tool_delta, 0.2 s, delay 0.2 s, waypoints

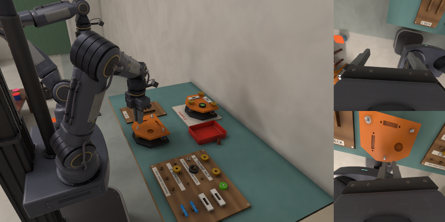R -110 551 788, 0 100 -1, 69 0 -72, 15. L -398 387 1140, 0 100 0, 49 0 -87, 110. Base. Camera 663, 1 54 84, 100 -2 0

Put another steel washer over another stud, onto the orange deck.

R504483505501500500496 L500500500499499502500 B500500500
